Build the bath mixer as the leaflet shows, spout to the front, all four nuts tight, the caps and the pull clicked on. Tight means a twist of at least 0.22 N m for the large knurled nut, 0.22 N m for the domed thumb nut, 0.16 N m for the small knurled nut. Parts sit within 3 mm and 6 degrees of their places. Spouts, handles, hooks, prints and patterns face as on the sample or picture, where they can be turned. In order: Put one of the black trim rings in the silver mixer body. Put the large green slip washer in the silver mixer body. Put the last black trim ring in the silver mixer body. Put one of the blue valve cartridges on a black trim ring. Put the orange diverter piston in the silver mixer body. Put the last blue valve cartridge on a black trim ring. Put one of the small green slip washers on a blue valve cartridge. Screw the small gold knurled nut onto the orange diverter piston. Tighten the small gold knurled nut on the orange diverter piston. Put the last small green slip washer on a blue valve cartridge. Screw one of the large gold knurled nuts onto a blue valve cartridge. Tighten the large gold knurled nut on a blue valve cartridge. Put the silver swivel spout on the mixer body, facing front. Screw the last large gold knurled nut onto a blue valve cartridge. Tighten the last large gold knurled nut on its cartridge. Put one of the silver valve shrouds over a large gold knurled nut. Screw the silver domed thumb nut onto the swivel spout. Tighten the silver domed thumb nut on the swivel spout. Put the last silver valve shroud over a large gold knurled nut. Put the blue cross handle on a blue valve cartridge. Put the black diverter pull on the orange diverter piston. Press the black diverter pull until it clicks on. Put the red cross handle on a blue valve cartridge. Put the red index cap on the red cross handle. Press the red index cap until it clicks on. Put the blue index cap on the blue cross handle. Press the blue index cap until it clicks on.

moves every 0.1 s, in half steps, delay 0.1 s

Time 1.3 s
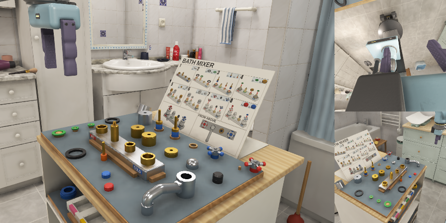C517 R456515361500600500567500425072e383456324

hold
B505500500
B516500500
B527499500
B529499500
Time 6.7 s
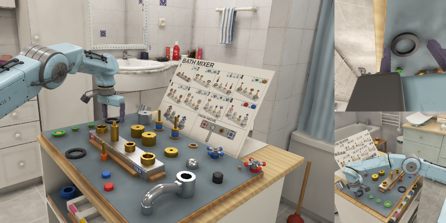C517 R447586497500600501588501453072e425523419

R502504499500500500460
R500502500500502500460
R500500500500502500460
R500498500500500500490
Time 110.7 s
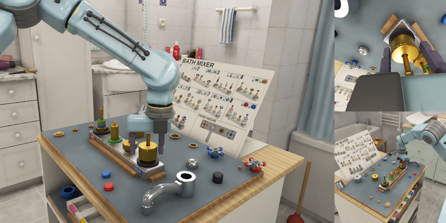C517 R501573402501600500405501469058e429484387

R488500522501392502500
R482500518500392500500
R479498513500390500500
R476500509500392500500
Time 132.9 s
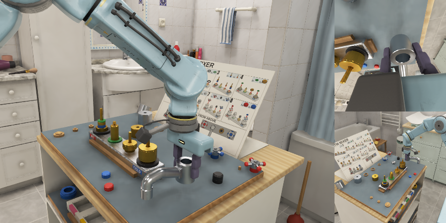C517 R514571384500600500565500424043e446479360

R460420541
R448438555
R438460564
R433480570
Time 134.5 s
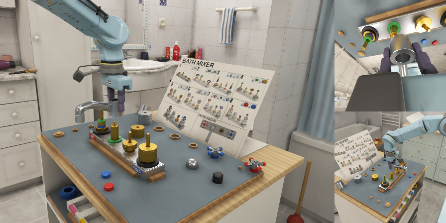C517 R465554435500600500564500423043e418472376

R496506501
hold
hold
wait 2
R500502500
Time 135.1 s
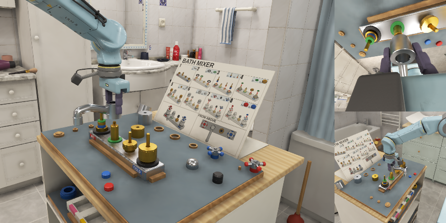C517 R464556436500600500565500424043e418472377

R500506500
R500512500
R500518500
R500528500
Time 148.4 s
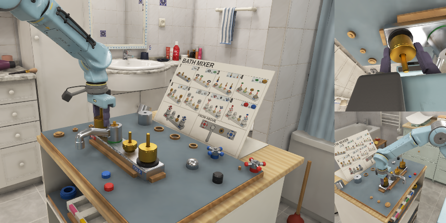C517 R450572453500600500563500422046e414481392

R522500504500612500500
R522500498500612500500
R521500494500610500500
R520500490500610500500
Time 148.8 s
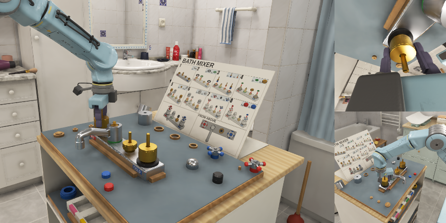C517 R456573454500600500473500404046e408484398

R517500487500608500500
R514500483500608500500
R511500480500610500500
R506500477500610500500
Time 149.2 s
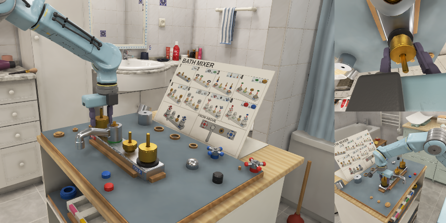C517 R459573451500600500416500446046e405486400

R502500479500610500500e460514520
R498500478500610500500
R494500479500608500500
R490500482500606500500
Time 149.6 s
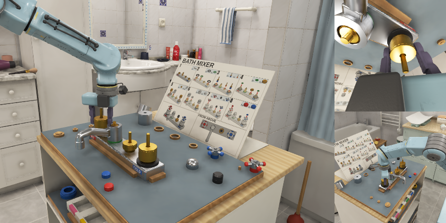C517 R460573447501600500404500526046e397489405

R487500485500600500500
R488500489500582500500
R489502493500562500512
R494502495500536500500
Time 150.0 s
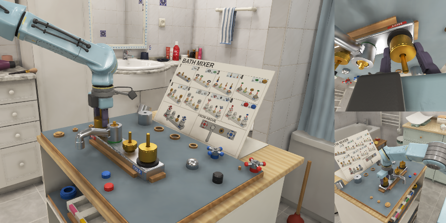C517 R457573443501600500446501584046e388493409

R498502499500514500500
R500500500
R500500500
hold
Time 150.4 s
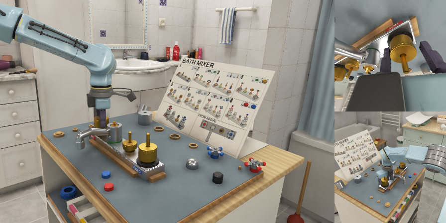C517 R456573443501600500461500592058e386495410

hold
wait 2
R506500498500478500500
R512500498500454500500
R516498506500430500500
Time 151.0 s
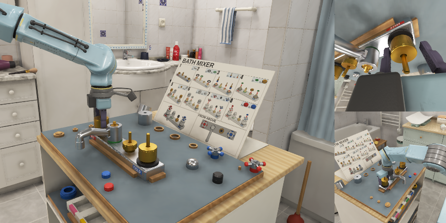C517 R457573443501600500450501587058e386494409

R515498514500412500500
R514500519500398500500
R511500522500392500500
R505500524500392500500
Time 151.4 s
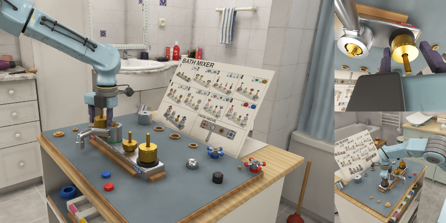C517 R460573446501600500406501535058e395490405

R501500525500390500500
R495500526500388500500
R490498524500390500500
R485498521500392500500
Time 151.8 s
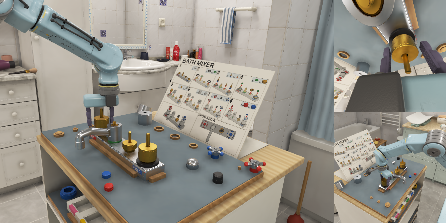C517 R460573451501600500411501455058e404487402

R482500518500388500500
R479502513500390500500
R475500507500390500500
R473498502500390500500
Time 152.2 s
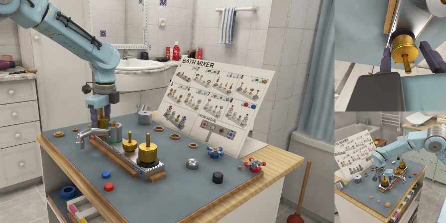C517 R456573455501600501475501403058e409485398

R475500499500392500500
R477500492500392500500
R480500487500392500500
R482500482500390500500
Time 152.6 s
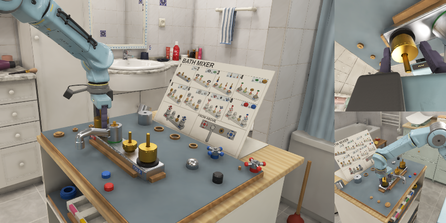C517 R450573454500600501555501416058e413481393

R484500482500392500500
R489500476500390500500
R494500475500390500500
R501500475500390500500
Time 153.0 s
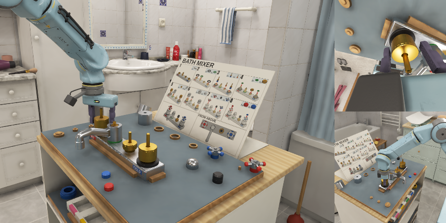C517 R447573449500600500600500495058e420478385

R503500476500390500500
R510500476500390500500
R515500479500390500500
R518500484500392500500
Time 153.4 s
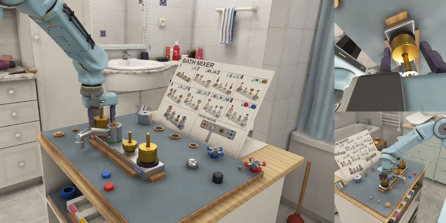C517 R449573444500600500578500563058e425477381

R519500486500396500500
R522500491500398500500e528506483
R524500497500396500500
R523502501500398500500
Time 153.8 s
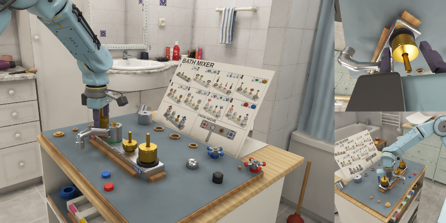C517 R453572442500600500510500600058e432477376

R524502503501400502500
R515500510501420502500
R508500512500440500460
R503500510500464500460
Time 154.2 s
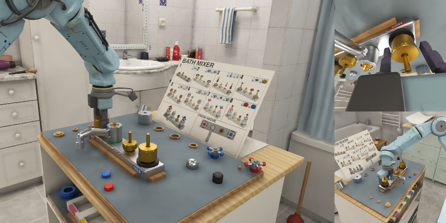C517 R457573443500600500441500581057e440481374

R501500504500488500460
R500500500500500500460
R500500500500502500490
R500500500500502500490
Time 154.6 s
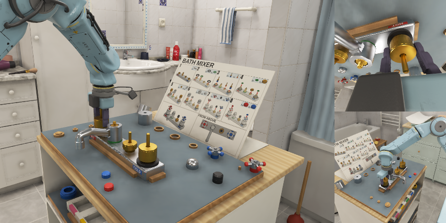C517 R458573444500600500437500578046e441482374

R500500500500502500490
hold
R500500500500500500500
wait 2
R497500497500520500500
R493502496500546500500
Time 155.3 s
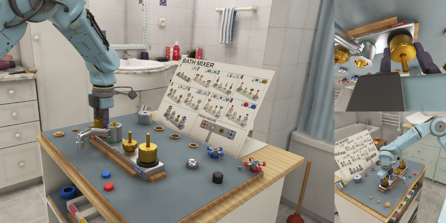C517 R458573444500600500438500578046e441482374

R488502493500570500500
R484502494500588500500
R480502497500600500500
R480502502500604500500
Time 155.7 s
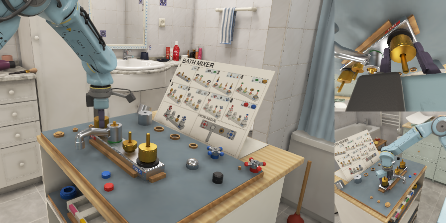C517 R455573443500600500482500598046e436479375

R481502506500604500500
R482502510500606500500
R483502513500608500500
R486502517500610500500
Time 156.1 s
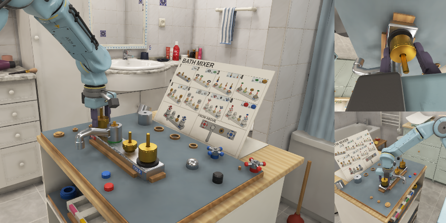C517 R451573444500600500557500582046e428477379

R491502519500610500500
R494502521500612500500
R500502521500610500500
R504502520500612500500
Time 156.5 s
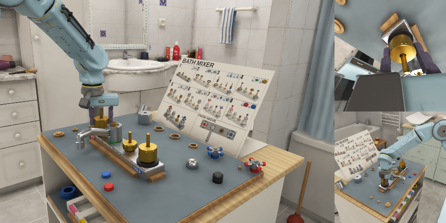C517 R448573448500600501600500503046e420478385

R508502519500610500500
R511502517500610500500
R515502514500612500500
R518502511500612500500
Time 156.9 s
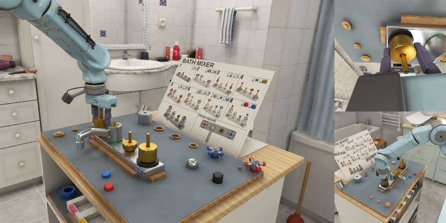C517 R450573452500600501576500435046e416480390

R521502506501610502500e475516528
R521502502501610502500e477516528
R522502498500610500500
R521502494500610500500
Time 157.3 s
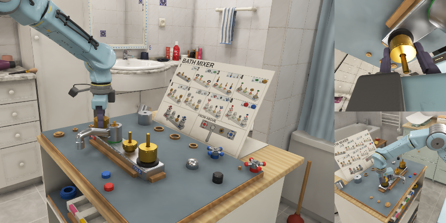C517 R455573454501600500492500400046e409484397

R520502490500610500500
R517502487500612500500
R514502483500608500500
R511502480500610500500
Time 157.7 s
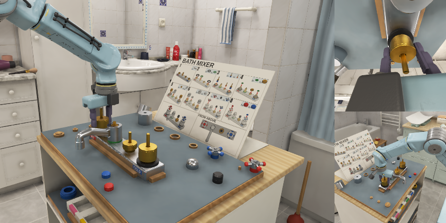C517 R458573452501600500428500431046e406486400

R506502477500610500500
R501502477500612500500
R498502478500612500500
R494502479500610500500
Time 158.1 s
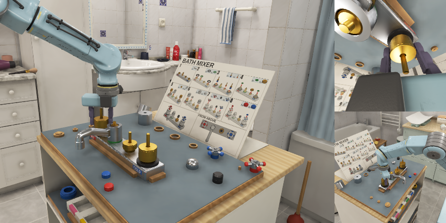C517 R460573448501600500400501507046e399488404

R489502483500606500500
R487502485500600500500
R486502489500584500500
R489500493500560500512
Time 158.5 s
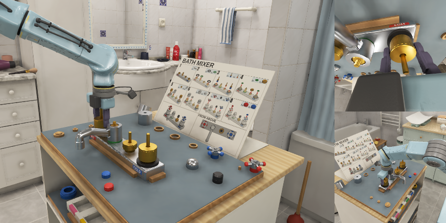C517 R458573444501600500436500577046e390492408

R495500497500534500500
R498500499500514500500
R500502500
R500502500500500500500
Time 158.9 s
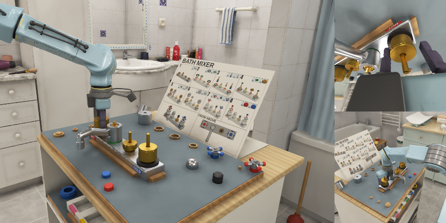C517 R456573443500600500462500593058e386495410

hold
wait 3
R506498498500478500500
R512498498500454500500
R516500504500430500500
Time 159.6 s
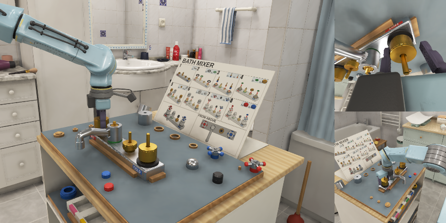C517 R457573443500600500457500590058e387494409

R515500514500412500500
R514500519500398500500
R513498521500392500500
R506500525500392500500
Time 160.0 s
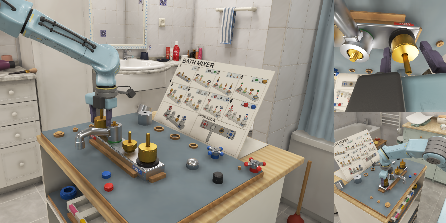C517 R460573445500600500411501546058e395490405

R501500525500390500500
R495500525500390500500
R490498524500390500500
R485500521500390500500
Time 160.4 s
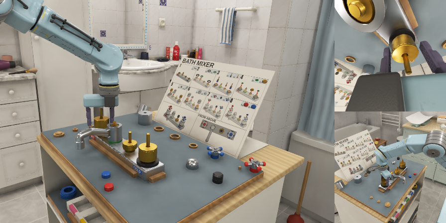C517 R460573450501600500406500466058e404487402

R482500516500392500500
R479500513500392500500
R476500509500388500500
R476500503500392500500
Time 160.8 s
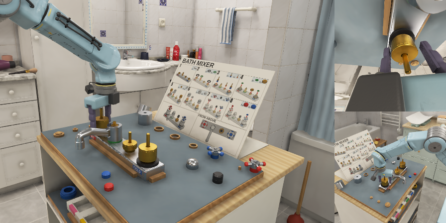C517 R456573454501600500463500407058e409485398

R475500499500392500500
R477500492500392500500
R480500487500392500500
R480500483500390500500
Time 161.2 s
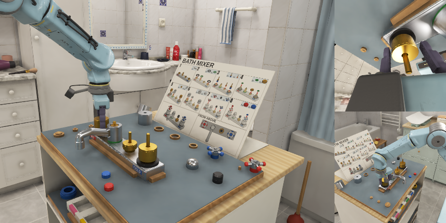C517 R451573454500600501544500410058e413482393

R484500482500390500500
R489500476500388500500
R493500475500390500500
R499498475500392500500
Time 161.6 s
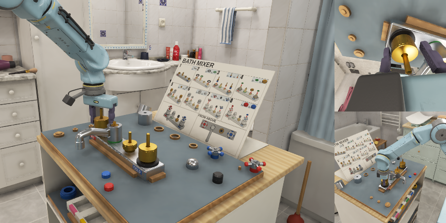C517 R448573450500600501596500473058e418479387

R505500475500392500500
R510500476500388500500
R515500479500390500500e525496478
R518500482500392500500e527500479
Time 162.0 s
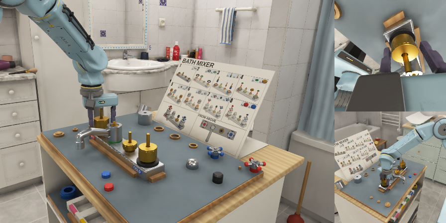C517 R448573445500600500585500552058e425477381

R521500485500394500500
R522500491500396500500
R522500498500398500500
R523502501500398500500
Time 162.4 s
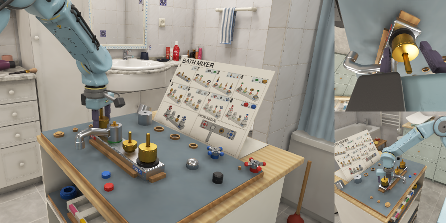C517 R453573442500600500520500598058e432478376

R522502504500402500500
R517500508500418500500
R510500512500440500460
R503500510500466500460
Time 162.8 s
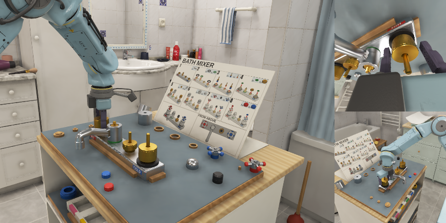C517 R457573443501600500451500587058e439481374

R501500504501490502460
R500500500501500502460
R500500500500502500490
R500500500500502500490
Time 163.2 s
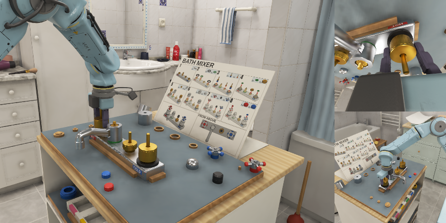C517 R458573444500600500438500579046e441482374

R500500500500500500490
hold
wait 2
R497500497500522500500
R493500496500546500500
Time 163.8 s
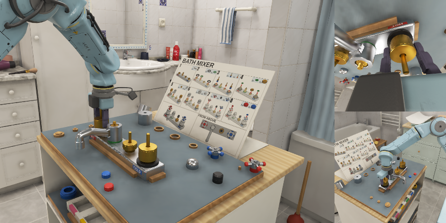C517 R457573444500600500439500579046e441482374

R488502495500570500500
R484502494500588500500
R480502497500600500500
R480500502499604498500
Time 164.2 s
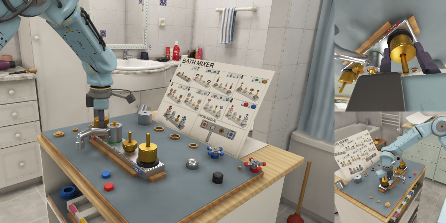C517 R455573443500600500484500599046e436479375

R481500506499606498500
R482500510500604500500
R485500513500608500500
R486500517500608500500
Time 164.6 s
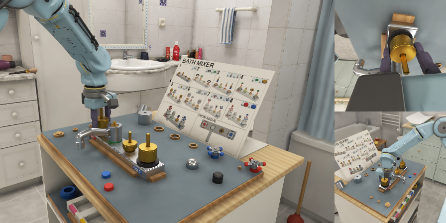C517 R451573444500600501559499581046e428477379

R491500519498612501500
R496500520498610501500
R500500521498610501500
R504500520498610501500
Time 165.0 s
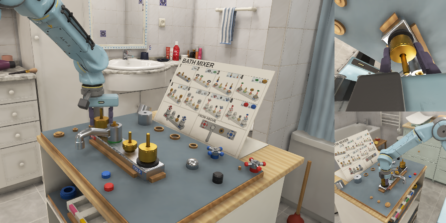C517 R448573448500600501599500511046e421478384

R508500519500610500500
R511500517500610500500
R517500514500612500500
R518500511500610500500
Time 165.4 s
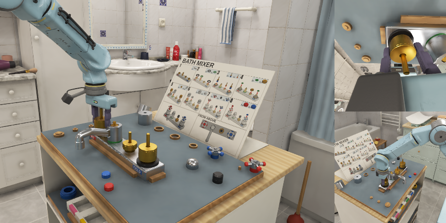C517 R450573452500600500575500434046e416480390

R521500506500610500500
R521500502500610500500e474516526
R522500498500610500500
R521500494500608500500
